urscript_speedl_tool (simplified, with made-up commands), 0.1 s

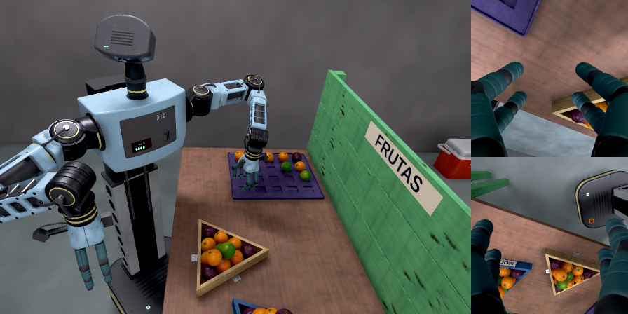R -276 604 412, 0 100 0, -44 0 90, 112, tips 19 -66 131, 19 66 131, -19 66 131, -19 -66 131. L 92 776 906, -16 99 -2, 55 7 -83, 53, tips 18 34 131, 19 -34 131, -19 -34 131, -19 34 131. Base. Camera 928, 5 58 81, 100 -8 0

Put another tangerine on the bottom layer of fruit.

right: speedl(in_tool([0.000, 0.000, 0.000, 0.00, 0.00, 0.00]), a=5)
right: rq_move(0)
right: set_thumb([0.000, 0.000, 0.000])
right: set_index([0.000, 0.000, 0.000])
right: set_middle([0.000, 0.000, 0.000])
right: set_ring([0.000, 0.000, 0.000])
left: speedl(in_tool([0.143, -0.194, 0.004, 0.05, -0.10, 0.24]), a=5)
left: rq_move(135)
left: set_thumb([0.000, 0.000, 0.000])
left: set_index([0.000, 0.000, 0.000])
left: set_middle([0.000, 0.000, 0.000])
left: set_ring([0.000, 0.000, 0.000])
set_base([0.000, 0.000, 0.00])
